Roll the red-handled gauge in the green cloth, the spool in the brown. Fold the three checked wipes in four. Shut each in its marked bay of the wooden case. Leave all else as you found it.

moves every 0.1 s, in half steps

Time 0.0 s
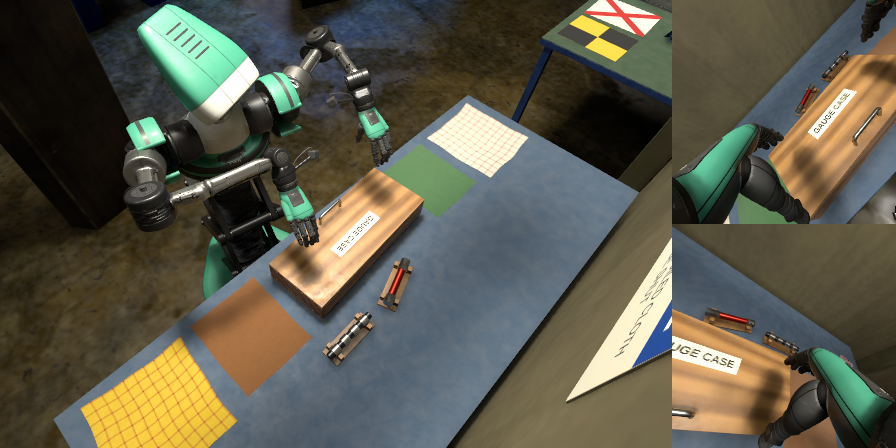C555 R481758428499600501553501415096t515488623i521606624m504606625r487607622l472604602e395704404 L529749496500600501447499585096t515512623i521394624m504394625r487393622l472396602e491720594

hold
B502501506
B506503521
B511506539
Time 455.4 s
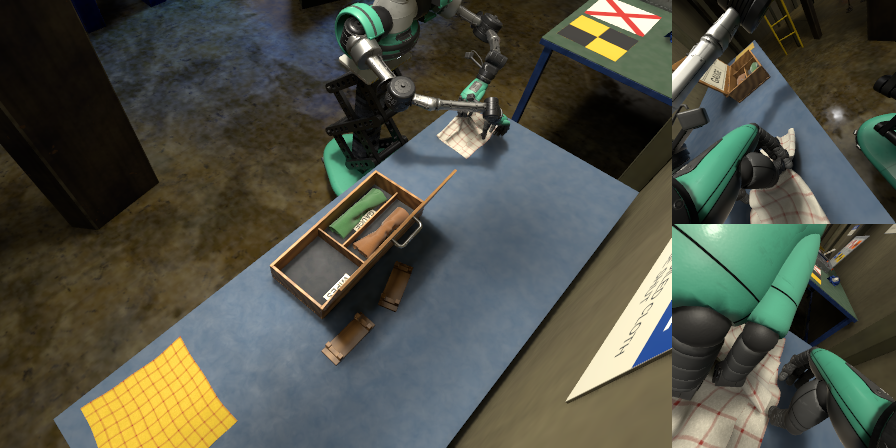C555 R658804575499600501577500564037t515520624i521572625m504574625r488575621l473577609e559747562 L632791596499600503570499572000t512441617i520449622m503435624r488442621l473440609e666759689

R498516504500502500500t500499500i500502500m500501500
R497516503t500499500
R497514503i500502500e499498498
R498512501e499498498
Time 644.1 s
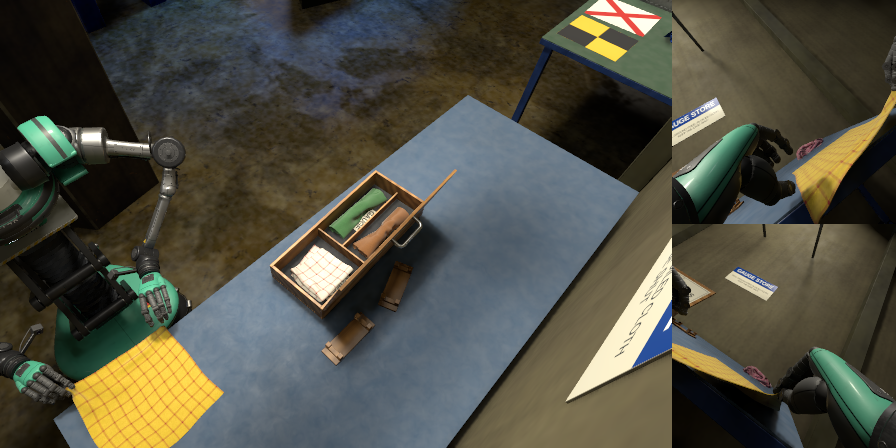C555 R328800324579550465545413479000t512546623i521548625m502553627r489543620l472549609e215747324 L375799374537552423478585547039t509480625i528426625m501425626r486429622l472425610e376745486

L478514520492500496500m502497499r501493499l501495499
L478520518493500498500t503501500i498499500
L484526513496500498500i497501500
L491530508i497501500m501500500r500499500e499514483
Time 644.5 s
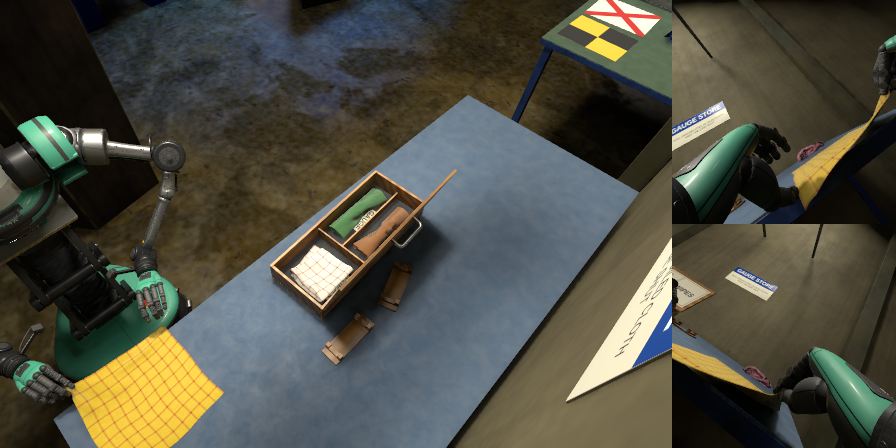C555 R328800324579550465545413479000t512546623i521548625m502553627r489543620l472549609e215747324 L371803377538548421479588543047t512484625i525422625m502423625r487423621l473421609e375749486

L497534503499500498500t501499500i497501500
L499534498
L500536500t501499499
L502534499i499500500
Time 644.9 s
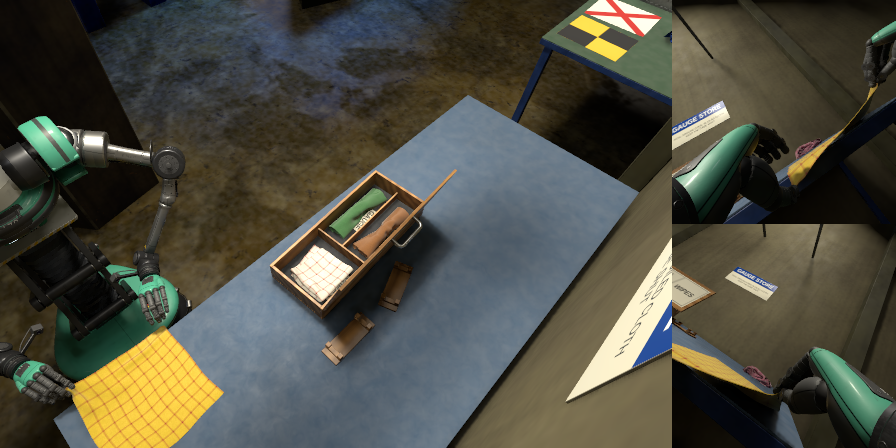C555 R328800324579550465545413479000t512546623i521548625m502553627r489543620l472549609e215748324 L371810378538547421480588542046t513483625i522423625m503422625r487423621l473420609e374752482

L504528492t501500500
L511520481t502500500m501501500
L515510475
L517504471t501500500
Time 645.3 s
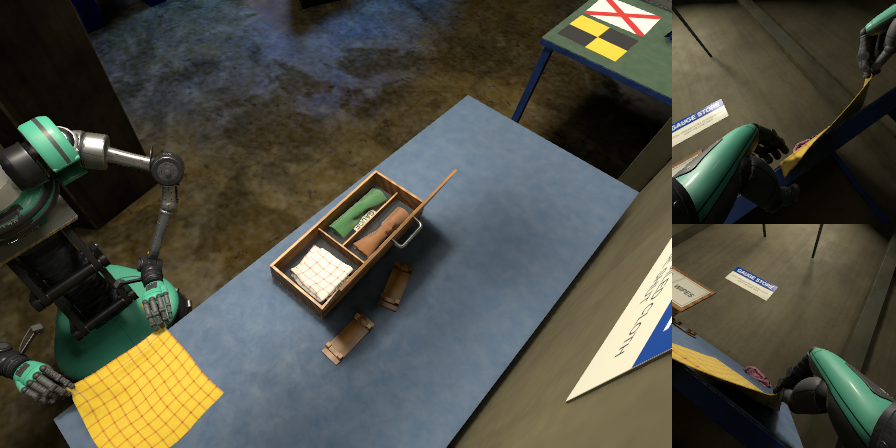C555 R328800324579550465545413479000t512546623i521548625m502553627r489543620l472549609e215748324 L373815375538547421480588543045t515483624i522423625m504423625r487423621l473420609e373755478

L514494473
L514484479e504488486
L509476485
L502474493
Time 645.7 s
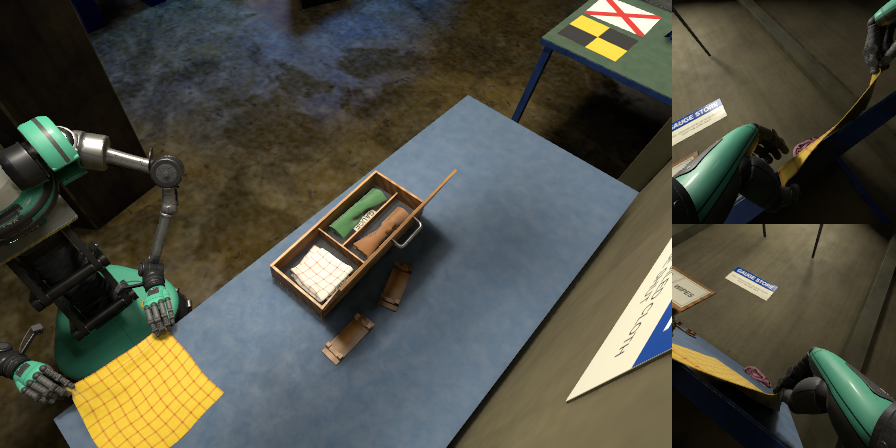C555 R328799324579550465545413479000t512546623i521548625m502553627r489543620l472549609e215747324 L375812370538547420480588543045t515483624i522423625m504423625r487423621l473420609e374754475

L500478500
L501484502
L501490502
hold
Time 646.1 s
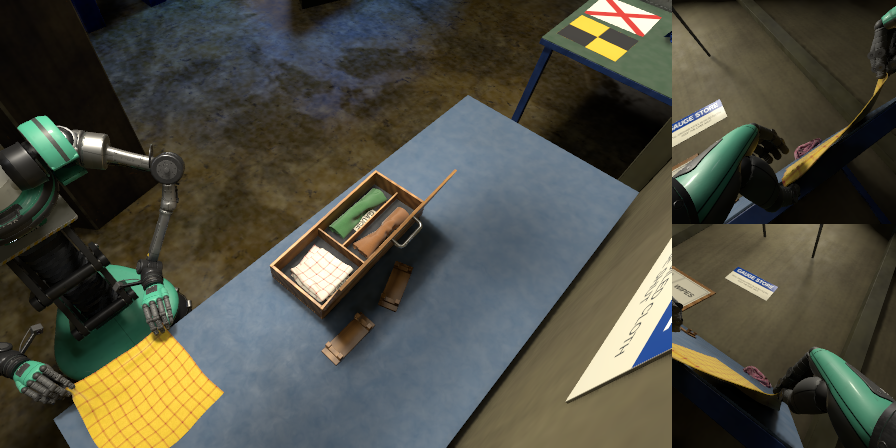C555 R328800324579550465545413479000t512546623i521548625m502553627r489543620l472549609e215747324 L376809370538547421480588543045t515483624i522423625m504423625r487423621l473420609e375752477

hold
hold
Rt507531482i497481490m503485492 L498502501t500495500i499504500m500504500r500505500l500505500
Rt507528486i497483492m503486493r499501500 L497502503
Rt506525488i498484493m503487494 L497502505m500504500r500505500
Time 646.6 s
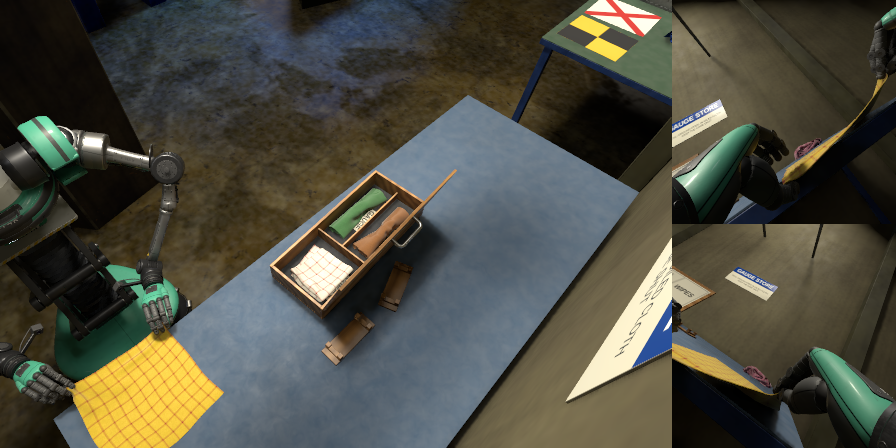C555 R328800324579550465545413479000t513546623i522547625m504553627r488543620l472549609e215747324 L375809370538547421480588543038t515479624i521426625m504427625r487427621l473425609e375752477

Rt506523489i497486493 L497502505t500496500i500504500m500504500r500505500l500505500
Rt505522490i497487494m500488494r500501501 L497504505t500496500m500504500r500505500l500505500
Rt505522490 L497504505i500503500m500504500r500505500l500505500
Rt505521491i497488495 L497502505t500496500i500503500m500504500r500505500l500505500
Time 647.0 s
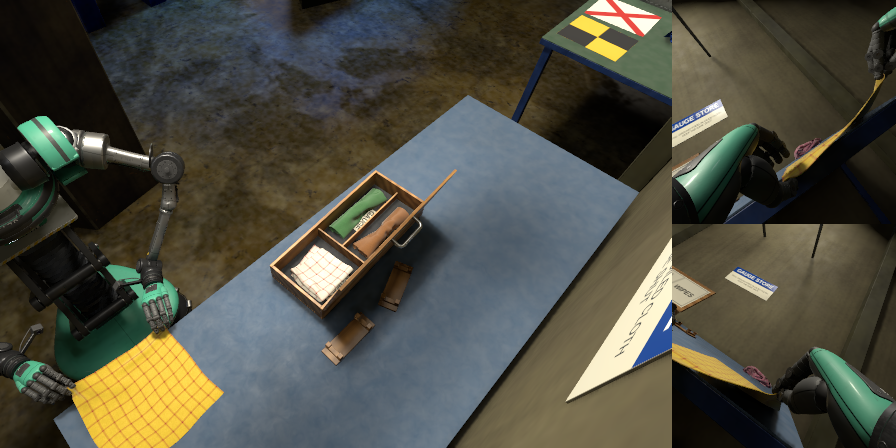C555 R328800324579550465545413479000t513545624i523547625m504553627r488544621l472549609e215747324 L375810371538547421480588543030t515476624i521430625m504431625r487433621l473430609e374753478

Ri496489495m500489495 L497502505t500496500i500503500m500504500r500505500l500505500
Rt505520491 L497502505t500496500i500503500m500504500r500505500l500505500
L497502505t500496500i500503500m500504500r500505500l500505500
L497502505t500496500i500503500m500504500r500505500l500505500
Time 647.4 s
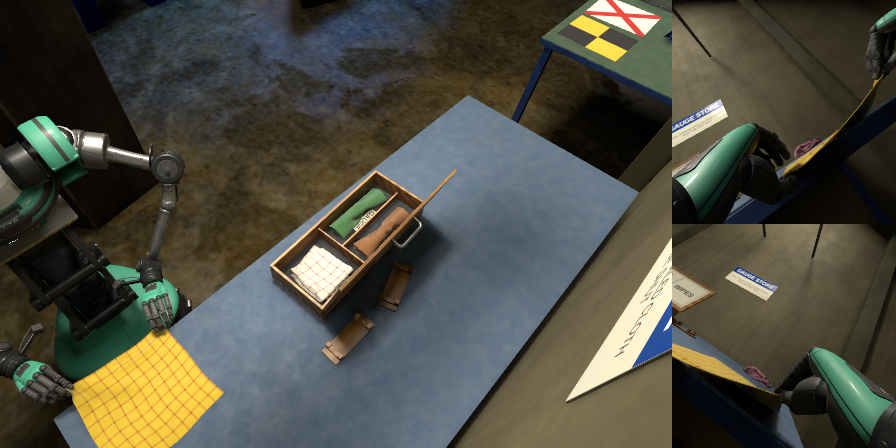C555 R328800324579550465545413479000t510544624i518548625m503553628r488544621l472549609e215747324 L374810372538547421480588543021t515471624i521434625m504436625r487439621l473436609e374753478

Rt507520492 L497502505t500496500i500503500m500504500r500505500l500505500
L497502505t500496500i500503500m500504500r500505500l500505500
L495502504t500496500i500503500m500504500r500505500l500505500
L497502505t500496500i500503500m500504500r500505500l500505500
